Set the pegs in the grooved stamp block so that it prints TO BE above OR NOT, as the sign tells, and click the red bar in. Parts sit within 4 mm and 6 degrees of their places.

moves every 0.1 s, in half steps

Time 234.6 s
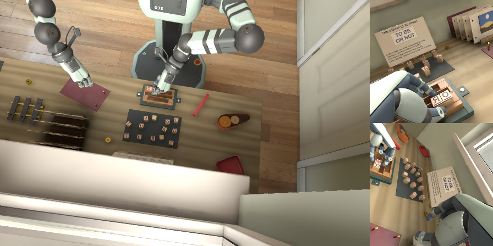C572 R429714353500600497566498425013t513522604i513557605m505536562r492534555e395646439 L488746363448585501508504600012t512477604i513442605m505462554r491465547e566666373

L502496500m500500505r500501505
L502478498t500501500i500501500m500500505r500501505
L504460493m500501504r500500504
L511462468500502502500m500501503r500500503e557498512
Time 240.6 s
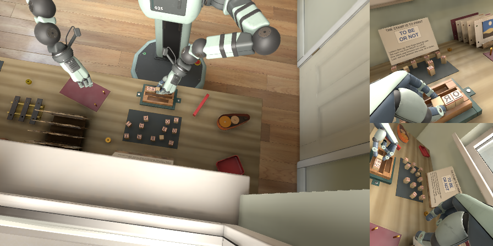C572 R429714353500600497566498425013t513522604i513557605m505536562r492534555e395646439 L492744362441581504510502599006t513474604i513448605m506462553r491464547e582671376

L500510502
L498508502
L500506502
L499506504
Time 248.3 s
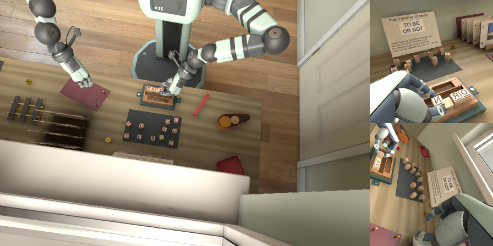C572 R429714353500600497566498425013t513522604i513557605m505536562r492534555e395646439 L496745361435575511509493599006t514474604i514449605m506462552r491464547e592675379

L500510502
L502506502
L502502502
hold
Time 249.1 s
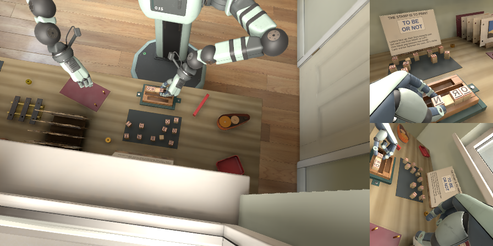C572 R429714353500600497566498425013t513522604i513557605m505536562r492534555e395646439 L496746362435575511509493599006t514474604i514449605m506462552r491464547e592677379

Lt500501500i500499500
hold
Lt500501500
Lt500501500i500499500
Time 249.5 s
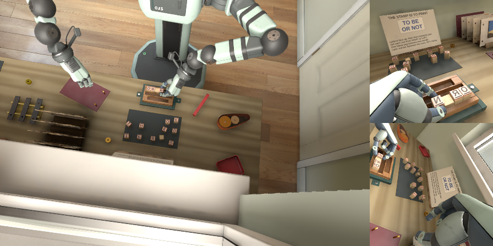C572 R429714353500600497566498425013t513522604i513557605m505536562r492534555e395646439 L496746362435575511509493599009t513476604i513447605m506462552r491464547e592677379

Lt500502500i500498500
hold
L502494500i500498500m500501502r500501501
L502476498t500501500i500498500m500501505r500501504
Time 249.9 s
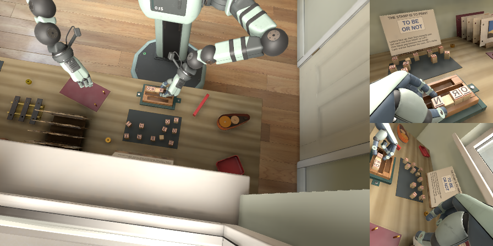C572 R429714353500600497566498425013t513522604i513557605m505536562r492534555e395646439 L496746361435575511509493599011t513477604i513445605m506462553r491464547e592676379

L506458491i499498500m500502506r500501504
L516458463497496497500t499501500m500501506r500501505e519476516
L529470433493494496500m499500505r500501504
L537488414491494496500m499500502r500501504
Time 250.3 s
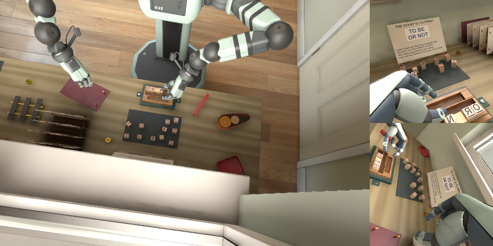C572 R429713353500600497566498425013t513522604i513557605m505536562r492534555e395646439 L499738353436576508506495600012t513478604i513443605m506464560r491466553e595672382

L540504410491494494500m500500502
L535514414491494494500
L528518420493496494500
L516522438495496497500
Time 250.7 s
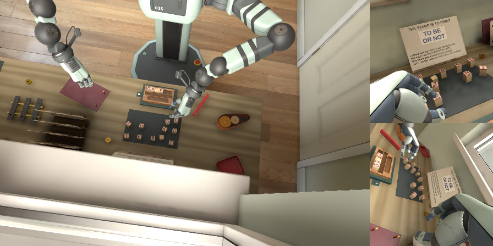C572 R429714353500600497566498425013t513522604i513557605m505536562r492534555e395646439 L507741334439579501502501600012t512478604i513443605m506464562r491467555e597675382

L507520460494496499500
L502512482496498499500
hold
hold
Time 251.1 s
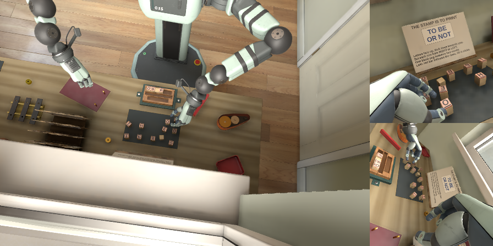C572 R429714353500600497566498425013t513522604i513557605m505536562r492534555e395646439 L507744328440580498501503600012t512478604i513443605m506464562r491467555e595677381

hold
L490512500i500501500
L482524498t500498500i500502500
L480524500t501494499i501507499m500500498r500499498
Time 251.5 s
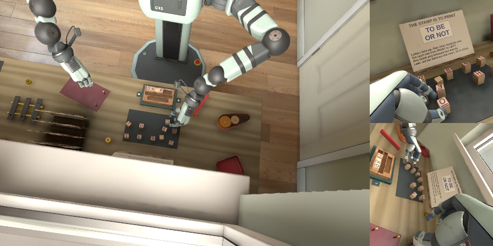C572 R429713353500600497566498425013t513522604i513557605m505536562r492534555e395646439 L505746328440580498501503600012t512478604i513443605m506464562r491467555e593678379

L485518501500498500500t500501500i500499500m500500501r500499500
Lt500497500i500503500m500499500
L500502502t500502501i500497501m500499501r500500501
hold
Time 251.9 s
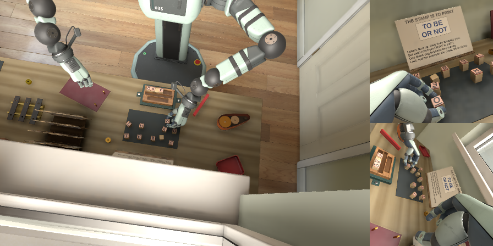C572 R429714353500600497566498425013t513522604i513557605m505536562r492534555e395646439 L503749328440580498500503600008t513476604i513446605m506463562r491466555e591679378

Li500498500
Lt500499500i500502500
hold
Lt500494499i500506499m500500499r500500499
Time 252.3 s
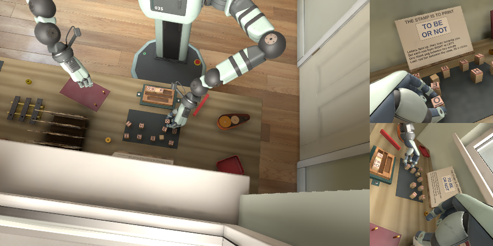C572 R429714353500600497566498425013t513522604i513557605m505536562r492534555e395646439 L503749328440580498500503600009t513476604i513445606m506463562r491466555e591679378

Lt500497500i500502500m499500500r500501500
Lt500497499i500504499
Lt500494498i501508498m500500499r500500499
L502496502t501490497i502512496m500500497r500500497
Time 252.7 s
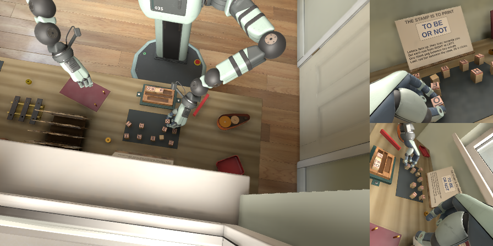C572 R429714353500600497566498425013t513522604i513557605m505536562r492534555e395646439 L503749328440580498500503600006t513474604i513448605m505463561r491466554e591679378

L502476502e503494503
L501452506500502500500t501489497m500500497r500500498e507482508
L498442530500504500500m500500497r500500498
L497444559500508500500r500500498
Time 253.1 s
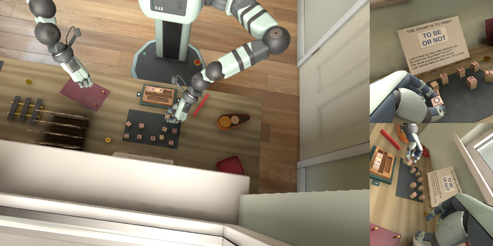C572 R429714353500600497566498425013t513522604i513557605m505536562r492534555e395646439 L503740332440580499502503600005t513474604i514449605m505463557r491466551e592675380

L496464583500508500500m500500497r500500498
L495486597500508500500
L495500599500508500500m500500498r500499498
L496504593500508500500m500500498r500499498
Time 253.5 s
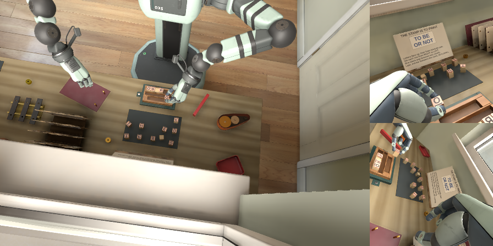C572 R429714353500600497566498425013t513522604i513557605m505536562r492534555e395646439 L502737352440580502508503600005t513474604i514449605m505463554r491466549e596671383

L498508573500506500500
L499508551500504500500e502506498
L498506528i501509497m500499499r500499499e501510496
L500502510500502500500e500506498
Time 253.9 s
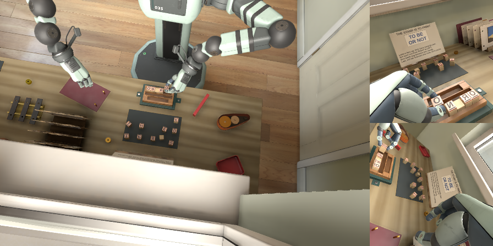C572 R429714353500600497566498425013t513522604i513557605m505536562r492534555e395646439 L502739361440580504511503599006t513474604i513449605m505462553r491465548e596671383

hold
hold
L498508500504498499500
L494518499506496499500
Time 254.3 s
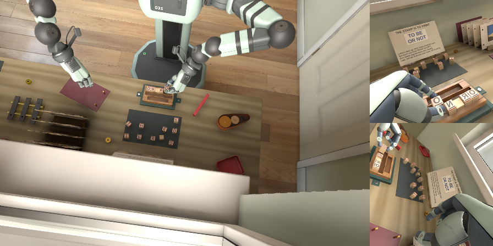C572 R429714353500600497566498425013t513522604i513557605m505536562r492534555e395646439 L501740361440580505510501599006t513474604i513448605m505462553r491464547e595671383

L496520499
L498516502
L502512502
L502510502
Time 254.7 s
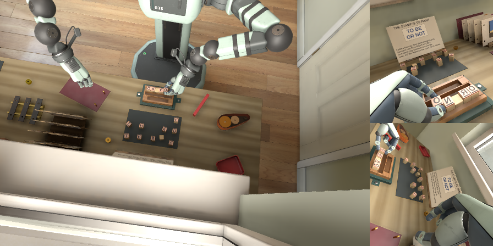C572 R429714353500600497566498425013t513522604i513557605m505536562r492534555e395646439 L501743361440580505510500600006t513474604i513448605m505462553r491464547e594673381

L500510502
L498510502
L498508502
L500506502
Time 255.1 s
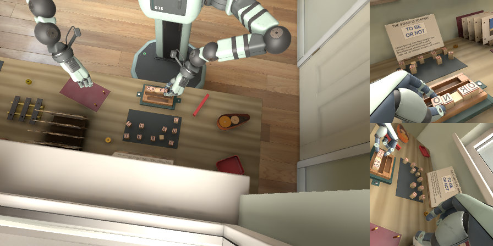C572 R429714353500600497566498425013t513522604i513557605m505536562r492534555e395646439 L500745361440580505510500600006t513474604i513448605m505462553r491464547e593675380

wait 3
Lt501495499i501505499
Lt500499500i500501500
L502500502t500501500i500499500
hold
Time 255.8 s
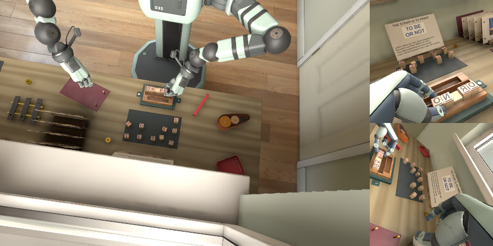C572 R429714353500600497566498425013t513522604i513557605m505536562r492534555e395646439 L500746361440580505510501600008t513475604i513447605m505462553r491464547e593676380

Lt500501500i500499500
Lt500501500
Lt500503500i500498500
Lt500502500
Li500498500m500501502r500501502
Lt500501500i500498500m500501506r500501504
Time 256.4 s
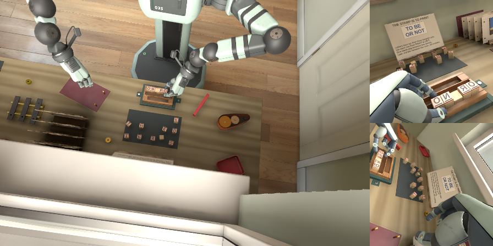C572 R429714353500600497566498425013t513522604i513557605m505536562r492534555e395646439 L500746361440580505510500600012t512478604i513445605m505462553r491464547e593676380

L498488500m500502506r500502505
L497468497500502498500r500501505
L490458492498506489500m500501503r500500504
L477460483496512479500m500500502
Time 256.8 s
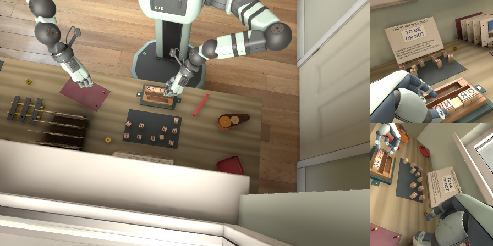C572 R429714353500600497566498425013t513522604i513557605m505536562r492534555e395646439 L499741360443582506512501599012t512478604i513443605m505464559r491466554e591670380

L467472472494516472500m500500502
L463484465494516470500m500500502r500500501
L461494465492516470500
L459498464490518469500m500499501e421482487
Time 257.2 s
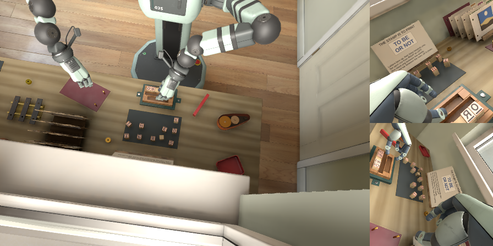C572 R429714353500600497566498425013t513522604i513557605m505536562r492534555e395646439 L493738354460591508522501598012t512478604i513443605m505464561r491466555e575659378

L459498464490518469500m500499501
L459500464490518471500
L458500466488518471500
L460500467488518473500
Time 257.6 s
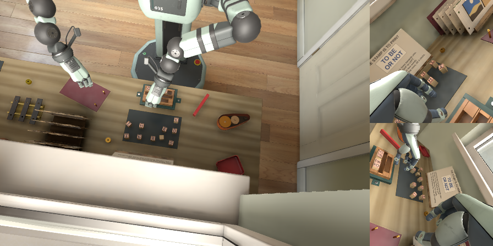C572 R429714353500600497566498425013t513522604i513557605m505536562r492534555e395646439 L484738345485599504537501593012t512478604i513443605m505464562r491466556e558656377

L461500465486518472500
L461500465485518474500
L460502467483518474500
L462502467483518474500
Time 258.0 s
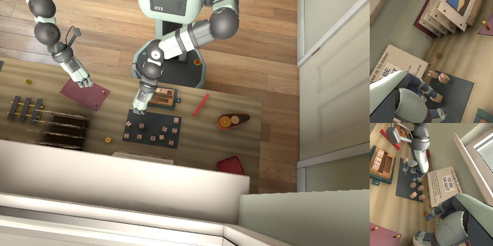C572 R429714353500600497566498425013t513522604i513557605m505536562r492534555e395646439 L475738337506600494549502587012t512478604i513443605m505463562r491466556e541656379

L462504467483518474500
L462508467481518475500
L463514472480518477500
L467518472480518479500e443538508
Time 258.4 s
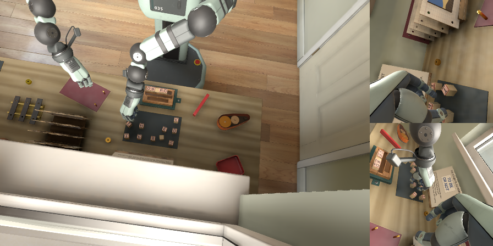C572 R429714353500600497566498425013t513522604i513557605m505536562r492534555e395646439 L467740329523595479561503579012t512478604i513443605m505463562r491466556e526660382

L474518478483516482500e456540503
L483516486488512487500e467534501
L490510492492506492500e481524502
hold
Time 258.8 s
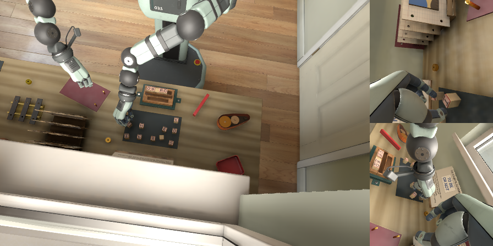C572 R429714353500600497566498425013t513522604i513557605m505536562r492534555e395646439 L463744325530590468568503573012t512478604i513443605m505463562r491466556e519666383

hold
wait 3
L504500501
hold
hold
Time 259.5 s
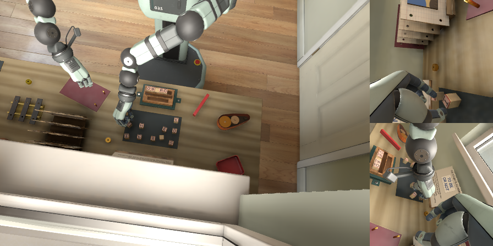C572 R429714353500600497566498425013t513522604i513557605m505536562r492534555e395646439 L463744325530590468568503573012t512478604i513443605m505463562r491466556e519667383

hold
L501512504500502500500e502516492
L501524506e505528487
L501526504e505528489
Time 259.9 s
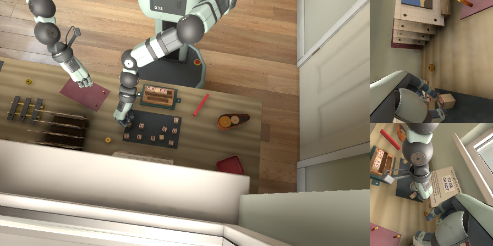C572 R429714353500600497566498425013t513522604i513557605m505536562r492534555e395646439 L462747325530590468569503573012t512478604i513443605m505463562r491466556e520669381

L502518502
L502508500
hold
L503500503
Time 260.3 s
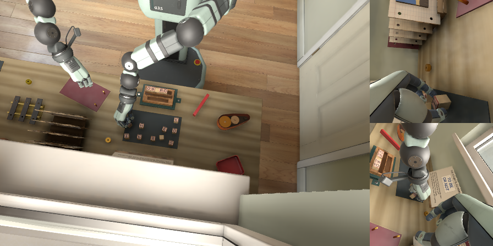C572 R429714353500600497566498425013t513522604i513557605m505536562r492534555e395646439 L462749325530590468568503573012t512478604i513443605m505463562r491466556e520671381

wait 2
Lt500499500i499501500
Lt500495500i499505500
Li500505500
Li501503499
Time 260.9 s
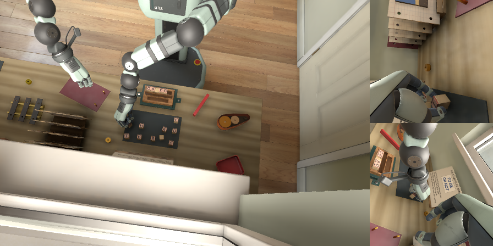C572 R429714353500600497566498425013t513522604i513557605m505536562r492534555e395646439 L463750325530590468568503573007t512475604i513446606m505463562r491466556e520671381

Lt501493498i501507498m500500498r500500498
Lt501489497i501511497m500500497
R502498502500502498500 L502494500i501510497r500500497
R502498500506512493500 L502474502t501490497i502510497m500500497
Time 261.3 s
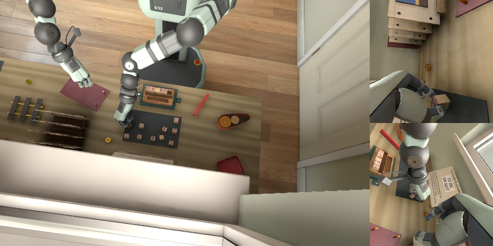C572 R429714353500600497566497425013t513522604i513557605m505536562r492534555e395646439 L463749325530590468568503573005t513474604i513448605m505463560r491466553e520671381

R500498500511522486500 L502454502500504500500r500500498
R500498500512526482500 L505452503500516500500t501489497m500500497r500500498
R500498502513528480500 L509464506500528500500i501510497r500500498
R500498500511528480500 L512472509500534500500
